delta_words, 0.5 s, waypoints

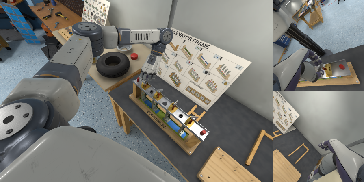R 580 145 -54, 0 100 0, 56 0 83, 96, tips 15 -12 123, 21 106 124, 4 106 125, -13 107 122, -28 104 102. L 54 473 454, 0 100 0, 51 0 86, 21, tips 15 -28 124, 23 -65 125, 6 -64 125, -10 -40 63, -22 -39 56. Base. Camera 702, 0 79 62, 100 0 0

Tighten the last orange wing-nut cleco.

R right 0 L right 1 up 14 away 1 ccw 36t500500500i500500500m501500500r500499502l500500503 B500500500
